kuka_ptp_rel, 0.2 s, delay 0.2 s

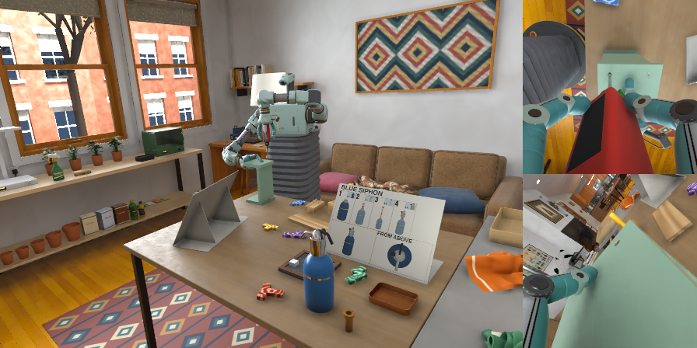R joints 36 33 -46 93 -72 49 -92, 499 -3 232, 17 98 -9, 12 -11 -99, 8, tips 0 -23 146, 1 5 144, -8 4 142. L joints 110 15 -94 91 -108 114 56, 461 29 387, 1 3 -100, 94 33 1, 38, tips 0 24 144, 20 -20 145, -29 -5 144. Torso joints 409. Base. Camera 2244 937 705, -85 -46 -26, -46 89 -7

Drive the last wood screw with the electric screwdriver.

R: GRIP(44.4)
L: PTP_REL {A1 -0.12, A2 0.00, A3 -0.02, A4 0.07, A5 -0.07, A6 -0.10, A7 0.12}
L: GRIP(23.7)
